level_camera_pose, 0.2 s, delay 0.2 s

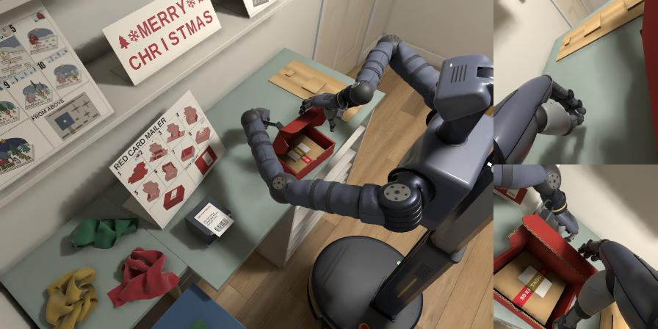R 252 960 936, -7 100 5, -79 -8 61, 96, tips 15 -18 120, 21 112 120, 4 111 122, -13 113 118, -28 110 98. L 69 1116 1048, 5 98 17, -29 17 -94, 0, tips 15 -44 124, 24 -52 125, 6 -52 125, -10 -41 61, -22 -41 55. Base. Camera 2033, 0 79 61, 100 0 0
R563740484493600505421492561096t500500500i500500500m500500500r500500500l500500500 L517779512505598517471517406000t500500500i500500500m500500500r500500500l500500500 B500500500

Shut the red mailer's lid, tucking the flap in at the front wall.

R564738483493600505422491561096t500500499m500500501l500499500 Lt500497499i499502499m500501499
